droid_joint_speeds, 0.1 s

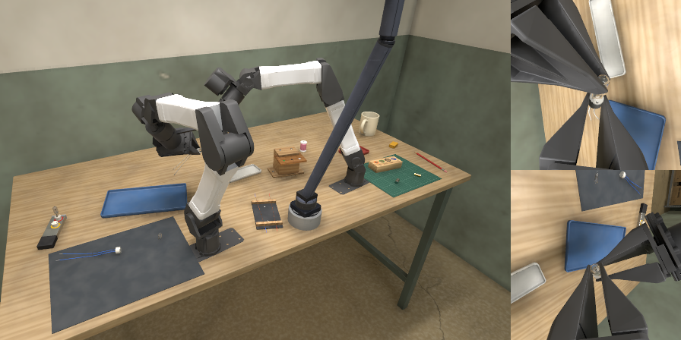R joints 57 26 70 43 71 64, 263 183 191, 6 69 -72, -2 72 69, 11. L joints -9 -26 125 59 55 53, 282 206 177, 41 -52 -75, -67 39 -63, 16. Camera -570 601 660, 70 -50 -51, -58 -82 2

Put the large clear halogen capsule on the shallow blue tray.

[0.03, -0.04, -0.05, 0.16, -0.30, 0.01, 0.88, -0.04, 0.01, 0.02, -0.15, 0.34, 0.02, 0.85]
